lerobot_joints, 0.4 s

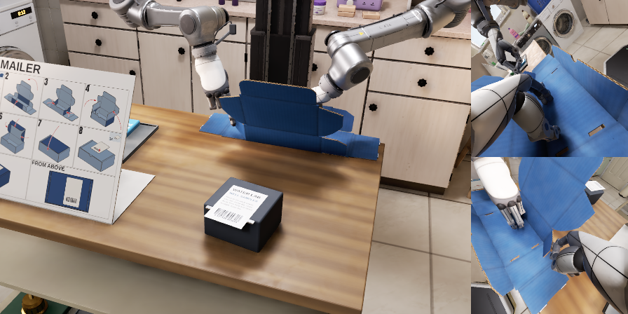R joints 39 31 -59 108 46 -75 51, 525 -24 869, -41 7 -91, 83 45 -34, 0, tips 28 88 97, 25 117 133, 5 44 69, -10 43 72. L joints 36 54 -62 106 81 -44 -50, 538 185 820, 13 -2 -99, 4 100 -2, 55, tips 13 -15 134, 26 -86 136, 7 -87 135, -11 -43 71. Torso joints 822. Base. Camera 1655 338 1410, -82 -24 -51, -29 96 1
{"right_j1.pos": 39.2, "right_j2.pos": 31.4, "right_j3.pos": -59.2, "right_j4.pos": 108.1, "right_j5.pos": 46.0, "right_j6.pos": -75.4, "right_j7.pos": 50.6, "right_grip.pos": 0, "right_thumb_x.pos": 28.2, "right_thumb_y.pos": 88.2, "right_thumb_z.pos": 96.8, "right_index_x.pos": 24.7, "right_index_y.pos": 117.2, "right_index_z.pos": 133.1, "right_middle_x.pos": 5.4, "right_middle_y.pos": 43.6, "right_middle_z.pos": 69.5, "right_ring_x.pos": -10.4, "right_ring_y.pos": 43.4, "right_ring_z.pos": 71.8, "left_j1.pos": 36.1, "left_j2.pos": 53.9, "left_j3.pos": -61.8, "left_j4.pos": 105.7, "left_j5.pos": 81.0, "left_j6.pos": -44.1, "left_j7.pos": -50.0, "left_grip.pos": 54, "left_thumb_x.pos": 12.8, "left_thumb_y.pos": -14.9, "left_thumb_z.pos": 133.8, "left_index_x.pos": 25.6, "left_index_y.pos": -86.3, "left_index_z.pos": 135.6, "left_middle_x.pos": 7.3, "left_middle_y.pos": -87.0, "left_middle_z.pos": 134.9, "left_ring_x.pos": -11.1, "left_ring_y.pos": -43.0, "left_ring_z.pos": 71.2, "t1.pos": 822.1, "forward.pos": 0.0, "left.pos": 0.0, "turn_left.pos": 0.0}

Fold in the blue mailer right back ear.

{"right_j1.pos": 41.4, "right_j2.pos": 26.4, "right_j3.pos": -67.7, "right_j4.pos": 111.6, "right_j5.pos": 30.1, "right_j6.pos": -85.2, "right_j7.pos": 58.3, "right_grip.pos": 0, "right_thumb_x.pos": 28.3, "right_thumb_y.pos": 90.8, "right_thumb_z.pos": 94.3, "right_index_x.pos": 26.0, "right_index_y.pos": 110.3, "right_index_z.pos": 135.8, "right_middle_x.pos": 6.3, "right_middle_y.pos": 42.7, "right_middle_z.pos": 69.9, "right_ring_x.pos": -10.9, "right_ring_y.pos": 42.8, "right_ring_z.pos": 72.4, "left_j1.pos": 36.0, "left_j2.pos": 53.3, "left_j3.pos": -62.5, "left_j4.pos": 105.3, "left_j5.pos": 78.8, "left_j6.pos": -44.1, "left_j7.pos": -48.8, "left_grip.pos": 59, "left_thumb_x.pos": 12.9, "left_thumb_y.pos": -14.9, "left_thumb_z.pos": 133.8, "left_index_x.pos": 25.9, "left_index_y.pos": -96.7, "left_index_z.pos": 135.5, "left_middle_x.pos": 7.3, "left_middle_y.pos": -87.1, "left_middle_z.pos": 135.0, "left_ring_x.pos": -11.1, "left_ring_y.pos": -43.0, "left_ring_z.pos": 71.1, "t1.pos": 821.3, "forward.pos": 0.0, "left.pos": 0.1, "turn_left.pos": 0.0}
